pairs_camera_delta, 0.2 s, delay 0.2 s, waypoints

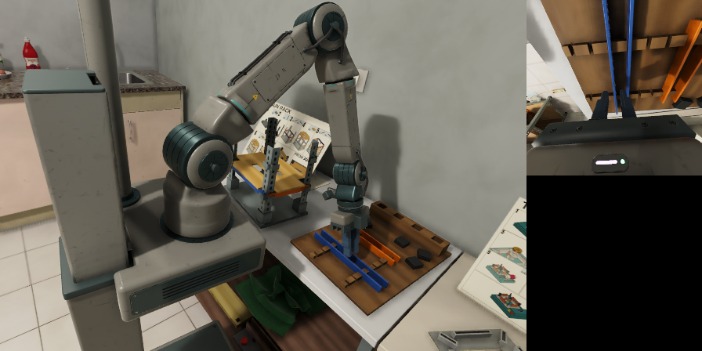R 247 209 819, 8 97 21, 81 -19 55, 20. Base. Camera 604, 11 -88 -47

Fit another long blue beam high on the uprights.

position x=-2 y=+24 z=+11 rotation rx=+0.3 ry=+0.2 rz=+0.3 | base forward=+0 left=+0 turn_left=+0.0
